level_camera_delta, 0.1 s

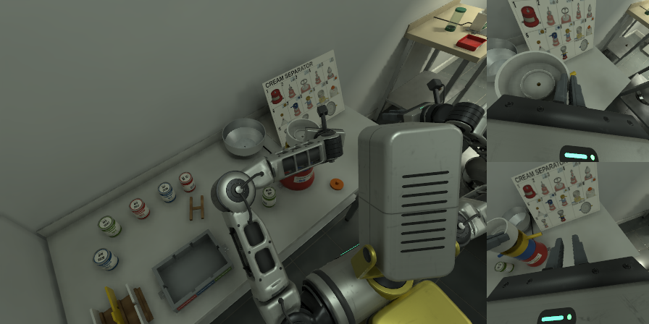R 439 563 625, -37 57 74, 89 0 45, 18. L 223 610 613, 13 55 83, 99 0 -16, 6. Base. Camera 873, -4 78 63, 100 6 0

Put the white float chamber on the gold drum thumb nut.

R500500500500500500500 L500503500500500500495 B500500500
